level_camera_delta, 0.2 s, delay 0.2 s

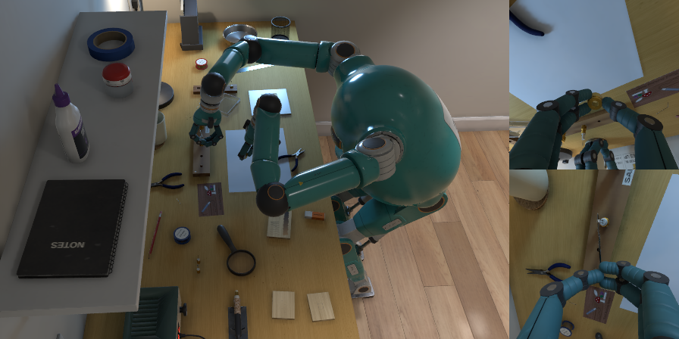R -157 1207 1238, -20 98 -8, 93 21 29, 0, tips 0 4 134, 12 15 135, -12 14 135. L -15 1211 1200, -29 95 11, -46 -4 -89, 13, tips 0 19 144, 12 -11 147, -12 -11 147. Base. Camera 1294, 1 73 68, 100 -1 0

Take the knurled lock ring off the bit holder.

R500513500t500517486i500485491m500485491 L500500500500500500487t500495498i500504499m500507497
